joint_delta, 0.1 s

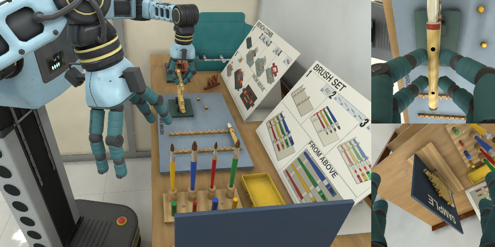R joints 113 79 -86 124 98 -99 -24, 410 -305 305, 26 0 -97, 33 94 9, 112, tips 19 -66 131, 19 66 131, -19 66 131, -19 -66 131. L joints 63 68 -62 121 86 -99 -114, 392 263 144, -6 -1 -100, 96 26 -6, 10, tips 19 13 131, 19 -13 131, -19 -13 131, -19 13 130. Torso joints 688. Base. Camera 532 -643 583, -11 81 -57, 99 14 2

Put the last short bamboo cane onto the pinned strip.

Rr500500500 L493500496499491509498490t500498500i500503499m500503499r500496500 B500500500
